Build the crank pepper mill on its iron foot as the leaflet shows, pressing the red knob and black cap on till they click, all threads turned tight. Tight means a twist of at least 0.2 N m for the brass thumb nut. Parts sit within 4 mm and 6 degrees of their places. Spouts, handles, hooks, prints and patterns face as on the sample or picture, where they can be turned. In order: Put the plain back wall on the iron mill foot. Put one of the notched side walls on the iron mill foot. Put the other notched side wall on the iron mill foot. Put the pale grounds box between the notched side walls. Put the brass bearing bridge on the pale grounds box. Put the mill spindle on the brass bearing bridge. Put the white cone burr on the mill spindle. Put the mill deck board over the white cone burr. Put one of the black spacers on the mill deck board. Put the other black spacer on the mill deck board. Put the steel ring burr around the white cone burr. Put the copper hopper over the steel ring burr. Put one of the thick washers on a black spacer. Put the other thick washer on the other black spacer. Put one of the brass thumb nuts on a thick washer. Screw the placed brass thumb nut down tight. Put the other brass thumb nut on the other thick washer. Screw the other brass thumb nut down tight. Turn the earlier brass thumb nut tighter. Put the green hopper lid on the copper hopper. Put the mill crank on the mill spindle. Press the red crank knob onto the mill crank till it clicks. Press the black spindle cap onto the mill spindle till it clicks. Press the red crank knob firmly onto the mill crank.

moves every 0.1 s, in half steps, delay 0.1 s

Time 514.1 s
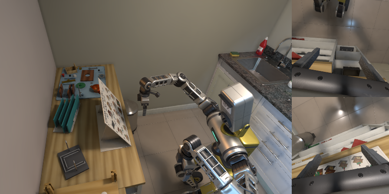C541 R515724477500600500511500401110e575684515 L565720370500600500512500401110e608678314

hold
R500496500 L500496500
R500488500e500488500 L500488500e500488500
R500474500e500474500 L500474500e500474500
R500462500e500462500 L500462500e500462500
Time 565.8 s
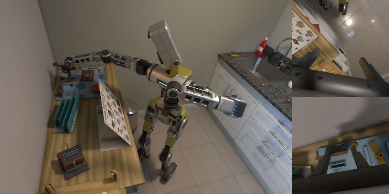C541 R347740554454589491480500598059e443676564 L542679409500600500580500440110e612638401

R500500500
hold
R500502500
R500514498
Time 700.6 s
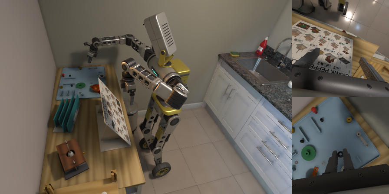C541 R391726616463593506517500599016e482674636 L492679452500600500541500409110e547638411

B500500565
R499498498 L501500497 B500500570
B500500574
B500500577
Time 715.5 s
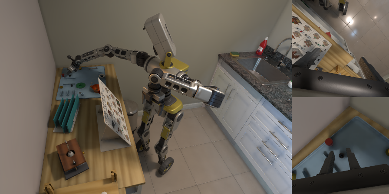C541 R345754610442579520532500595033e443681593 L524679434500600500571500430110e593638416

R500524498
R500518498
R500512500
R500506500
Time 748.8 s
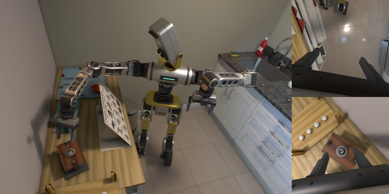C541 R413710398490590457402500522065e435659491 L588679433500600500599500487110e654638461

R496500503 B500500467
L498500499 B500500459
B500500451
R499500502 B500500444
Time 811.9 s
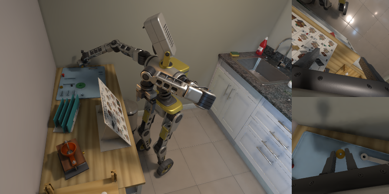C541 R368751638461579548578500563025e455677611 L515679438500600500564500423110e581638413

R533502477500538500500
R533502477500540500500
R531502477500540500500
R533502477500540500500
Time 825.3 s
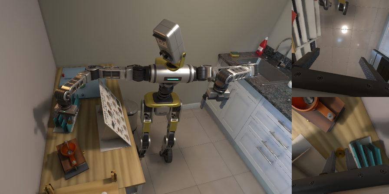C541 R407721433500600500400500509025e429675505 L613679444500600500599500513110e668638485

B500500556
R499500501 B500500549
L497500500 B500500542
B500500534
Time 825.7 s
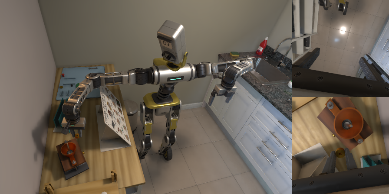C541 R425721411500600500400500493025e435675483 L626679454500600500596500529110e674638504

R498500501 B500500526
B500500518
R498500504500502500500 L499500498 B500500510
hold
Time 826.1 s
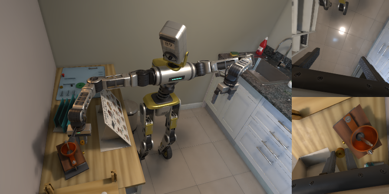C541 R433721402500600500401500486025e439675474 L630679459500600500593500536110e675638514

hold
hold
hold
R498500494500486500500
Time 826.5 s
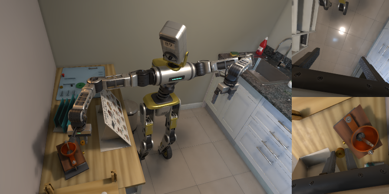C541 R433721402500600500401500486025e439675473 L630679459500600500593500536110e675638514

R495500489500472500500
R494500487500464500500
R493498486500460500500
R493498486500460500500
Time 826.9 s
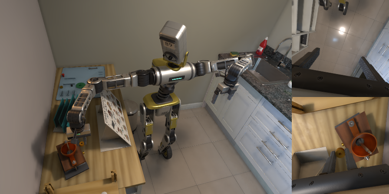C541 R432721400500600500406500466025e440675472 L630679459500600500593500536110e675638514

R493500486500460500500
R495500484500460500500
R495500484500462500500
R493500486498462501500
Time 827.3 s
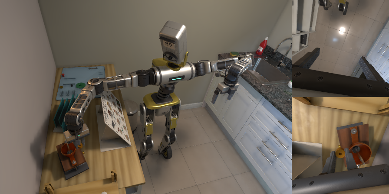C541 R431721397500600500420500440025e441674468 L630679459500600500593500536110e675638514

R493500486498460501500
R493498486500460500500
R493498486501460502500
R493500486501460502500
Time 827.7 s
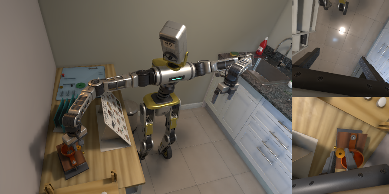C541 R429721393500600500440500420025e443673465 L630679459500600500593500536110e675638514

R493500486500462500500
R493500486500462500500
R493500486500460500500
R493500486500460500500
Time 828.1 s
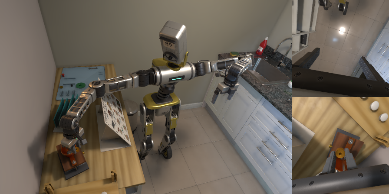C541 R428721390500600500466500406025e445673461 L630679459500600500593500536110e675638514

R495500484500460500500
R493500486500460500500
R493498486500460500500
R493498486498462501500
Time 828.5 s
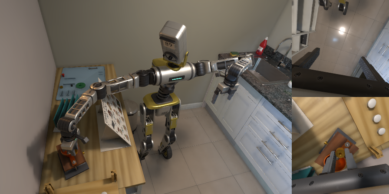C541 R426721387500600500495500400025e448672456 L630679459500600500593500536110e675638514

R495500484498462501500
R493500486501460502500
R493500486501460502500
R493500486500460500500
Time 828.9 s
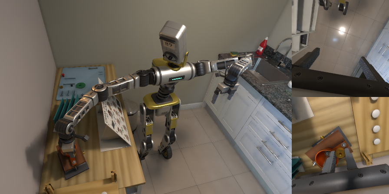C541 R425721384500600500524500403025e451672452 L630679459500600500593500536110e675638514

R493500486500462500500
R496506486500464500500
R495514489500468500500
R496518493500480500500
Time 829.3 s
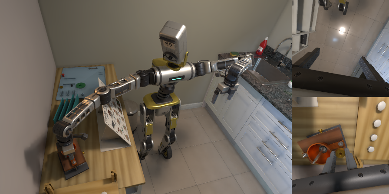C541 R424722381500600500549500413025e456671446 L630679459500600500593500536110e675638514

R498516497
hold
R500502500
hold
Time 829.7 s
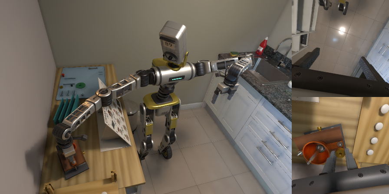C541 R423725380500600500554500416025e458672444 L630679459500600500593500536110e675638514

hold
hold
Re498490501 Le499500498
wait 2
Re502490499 Le499500498
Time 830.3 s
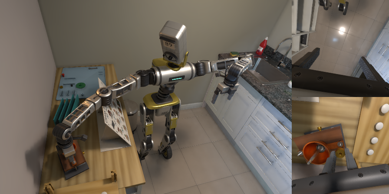C541 R423725380500600500554500416025e458671444 L630679459500600500593500536110e675638514

hold
hold
Re503494498
hold
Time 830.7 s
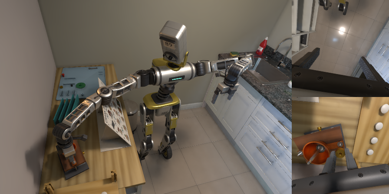C541 R423725380500600500554500416025e458670444 L630679459500600500593500536110e675638514

hold
hold
R501508502
R504516502
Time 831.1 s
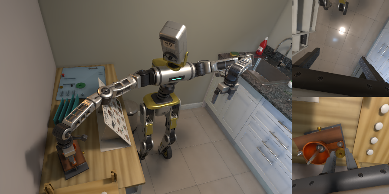C541 R423725380500600500554500416025e459669443 L630679459500600500593500536110e675638514

R505522504
R507522503
R504518502
R503514501
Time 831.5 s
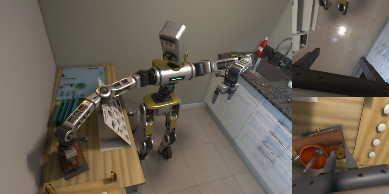C541 R424729381500600500554500416025e456670446 L630679459500600500593500536110e675638514

R501514502
R500512500
R500510500
R500510500
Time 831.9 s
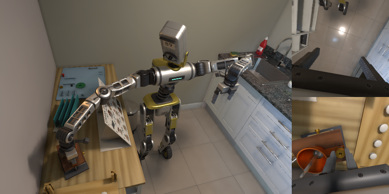C541 R424732381500600500554500416025e456671446 L630679459500600500593500536110e675638514

R500510500
R500508500
R500504500
hold
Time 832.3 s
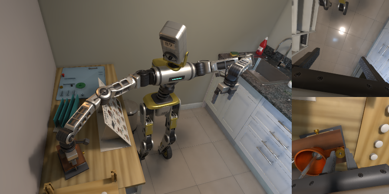C541 R425734381500600500554500416025e456672446 L630679459500600500593500536110e675638514

hold
R500504500500542500500
R500504500500586500500
R500504500500604500500
R500502500500606500500
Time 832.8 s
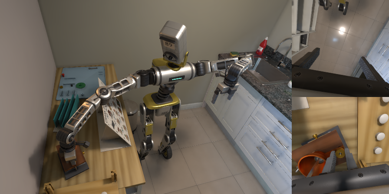C541 R425734381500600500527500404025e456672446 L630679459500600500593500536110e675638514

R500502500500608500500
R500502500499608498497
R500502500499606498500
R499502498500606500500
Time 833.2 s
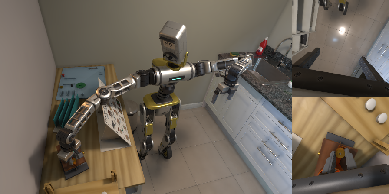C541 R425734381500600500452500412025e456672446 L630680459500600500593500536110e675638514

R499502498500606500500
R499502498500606500500
R499502498500606500500
R499502498500606500500
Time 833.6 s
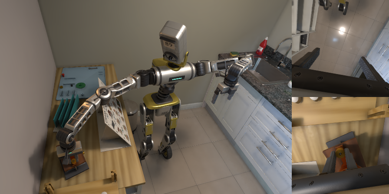C541 R425734381500600500404500471025e456672446 L630679459500600500593500536110e675638514

R500502500500606500500
R500502500500606500500
R500502500500606500500
R500502500500606500500e503494498
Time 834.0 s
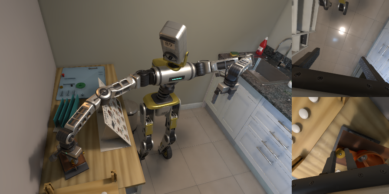C541 R425734381500600500411500546025e456672446 L630679459500600500593500536110e675638514

R500502500500606500500
R500502500500606500500
R500500500500606500500
R500500500500606500500
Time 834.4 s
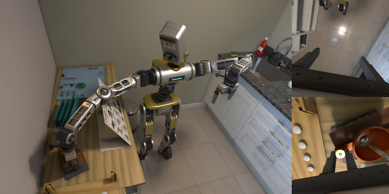C541 R425734381500600500469500595025e456671446 L630680459500600500593500536110e675639514

R500500500500606500500
R499500498500606500500
R499500498500606500500
R499500498500606500500
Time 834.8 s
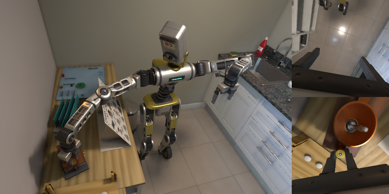C541 R425734381500600500545500589025e456671446 L630679459500600500593500536110e675639514

R499500498500606500500
R499500498500606500500
R499500498500606500500
R499500498500600500500
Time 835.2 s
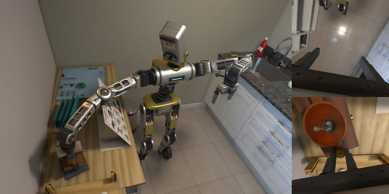C541 R425734381500600500595500532025e457671445 L630679459500600500593500536110e675639514

R499500498500564500500
hold
hold
R499500498498500501500
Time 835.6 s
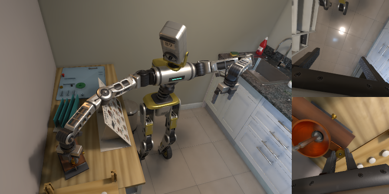C541 R425734381500600501599500485025e457672445 L630679459500600500593500536110e675639514

hold
hold
R499500498500498500506
hold
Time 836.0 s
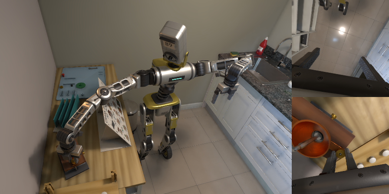C541 R425734381500600500599500485025e456671446 L630679459500600500593500536110e675639514

hold
hold
R500500500500492500500
R500500500500454500500
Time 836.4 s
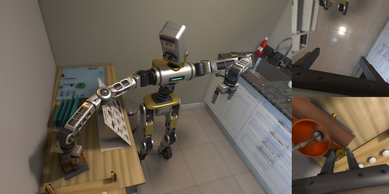C541 R424734381500600500599500485031e457672445 L630679459500600500593500536110e675639514

R500500500500412500500
R500500500500392500500
R500500500500388500500
R500500500500386500500
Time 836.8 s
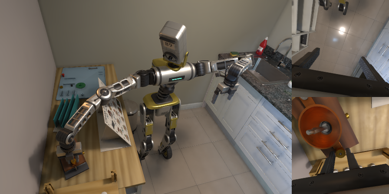C541 R425734381500600500593500537031e457672445 L630679459500600500593500536110e675639514

R500500500500386500500
R500500500500388500500
R498500501500388500500
R500500500500386500500
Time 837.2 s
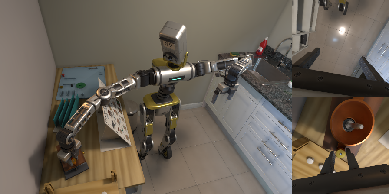C541 R425734381500600500535500594031e456672445 L630679459500600500593500536110e675639514

R500500500500386500500
R500502500500386500500
R500502500500388500500
R500500500500388500500e498494501 Le500498500
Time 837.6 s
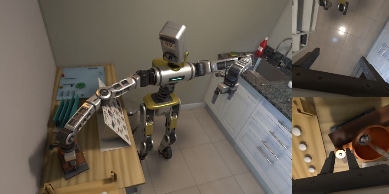C541 R425734381500600500454500589031e456673445 L630679459500600500593500536110e675639514

R500500500500386500500
R500500500499386498500
R500500500499386498500
R500500500500388500500
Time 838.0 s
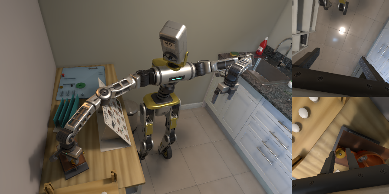C541 R425734381500600500404500527031e456672445 L630679459500600500593500536110e675638514

R500500500500388500500
R500500500500386500500
R500500500500386500500
R500500500500388500500
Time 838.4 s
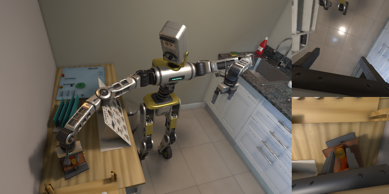C541 R425734381500600500415500447031e456673446 L630680459500600500593500536110e675638514

R500500500500388500500
R500500500500386500500
R498500501500386500500
R500500500500386500500
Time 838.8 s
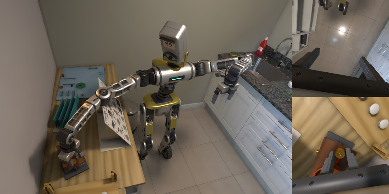C541 R425734381500600500482500402031e456673446 L630679459500600500593500536110e675638514

R500500500500388500500
R500500500500388500500e500494500 Le499500498
R500500500500394500500
R502498499500432500500
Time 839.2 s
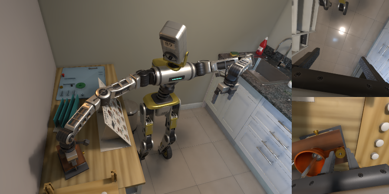C541 R424734381500600500560500420031e456673446 L630679459500600500593500536110e675638514

R500500500500474500500
hold
R498500501500500500491
R500500500
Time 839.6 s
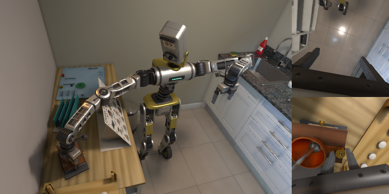C541 R425734381500600500581500442031e456673446 L630679459500600500593500536110e675638514

hold
R500500500500502500500
R500500500500508500500
R500500500500546500500
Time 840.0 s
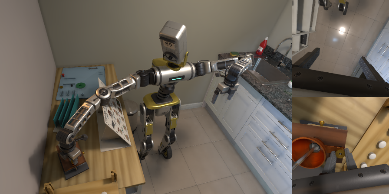C541 R425734381500600500581500441025e456673446 L630679459500600500593500536110e675638514

R500500500500588500500
R500500500500610500500
R500500500500614500500
R500500500500614500500
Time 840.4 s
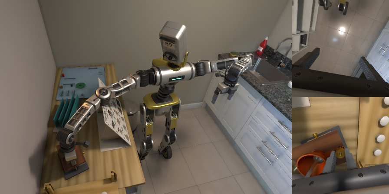C541 R424734381500600500531500405025e456673446 L630679459500600500593500536110e675638514

R500500500500612500500
R500500500500612500500
R500500500500614500500
R500500500500614500500
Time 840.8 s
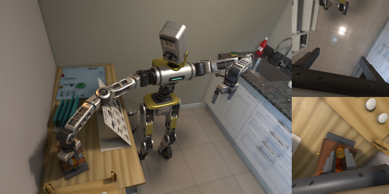C541 R424734381500600500451500413025e456673446 L630679459500600500593500536110e675638514

R499500498500614500500
R499500498500614500500
R499500498500614500500e500492500 Le499500498
R499500498500612500500
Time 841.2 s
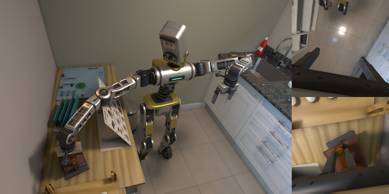C541 R425734381500600500402500478025e456673446 L630679459500600500593500536110e675638514

R499500498500612500500
R499500498498614501500
R499500498498614501500
R499500498500614500500
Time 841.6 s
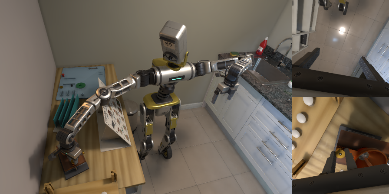C541 R425734381500600500418500557025e456672446 L630679459500600500593500536110e675638514

R499498498500614500500
R499498498500614500500
R499498498500612500500
R499498498500612500500
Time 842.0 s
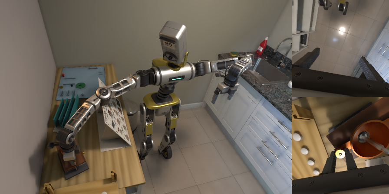C541 R425734381501600500486500599025e456672446 L630679459500600500593500536110e675638514

R499498498501614502500
R499498498501614502500
R499498498498614501500
R499498498498614501500e499492503
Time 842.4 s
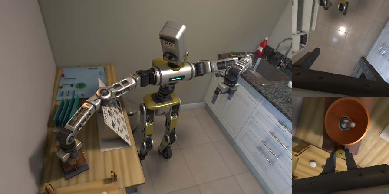C541 R425734381500600501564499577025e457673445 L630679459500600500593500536110e675638514

R500498500500614500500
R500498500500614500500
R500498500500606500500
R500498500500566500500
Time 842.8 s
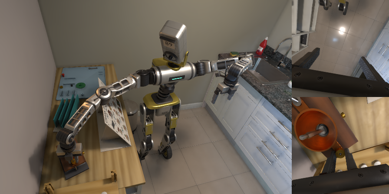C541 R425734381500600500600500505025e456672446 L630680459500600500593500536110e675638514

R500498500500526500500
hold
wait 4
R498496501
hold
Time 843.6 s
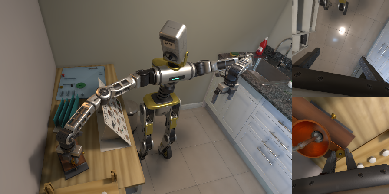C541 R425734381500600500599500485025e456672446 L630680459500600500593500536110e675638514

hold
R498496501500500500506
R498498501
hold
hold
